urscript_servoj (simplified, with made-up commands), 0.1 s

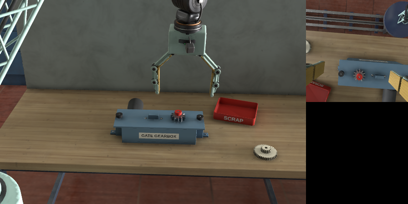R joints 52 31 103 0 46 -49, 487 -584 221, 0 0 -100, 6 100 0, 175. Torso joints 150. Base. Camera -731 -521 884, 87 3 -50, 4 -100 1
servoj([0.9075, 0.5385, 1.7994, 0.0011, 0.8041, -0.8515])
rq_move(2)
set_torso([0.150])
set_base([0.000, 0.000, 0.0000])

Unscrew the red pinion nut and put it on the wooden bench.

servoj([0.8661, 0.5741, 1.7684, 0.0012, 0.7998, -0.6881])
rq_move(59)
